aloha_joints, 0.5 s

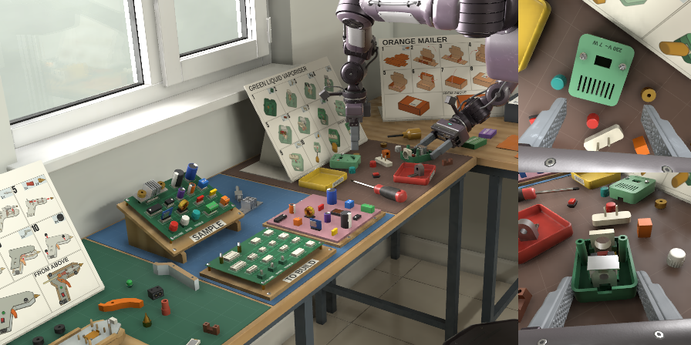R joints 61 48 -121 84 14 27 -125, 451 -84 758, 21 87 -44, 97 -23 -1, 65. L joints 92 13 -125 69 -58 13 11, 556 108 816, -1 0 -100, 67 -74 0, 79. Torso joints 744. Base. Camera -827 1508 1478, 75 -56 -36, -62 -78 -6
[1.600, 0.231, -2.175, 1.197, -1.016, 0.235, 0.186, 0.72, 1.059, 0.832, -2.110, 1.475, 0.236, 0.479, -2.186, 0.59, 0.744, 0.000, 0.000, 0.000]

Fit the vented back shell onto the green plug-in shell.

[1.541, 0.227, -2.211, 1.067, -0.974, 0.264, -0.087, 0.72, 1.063, 0.834, -2.111, 1.479, 0.232, 0.475, -2.185, 0.51, 0.743, 0.000, 0.000, 0.000]
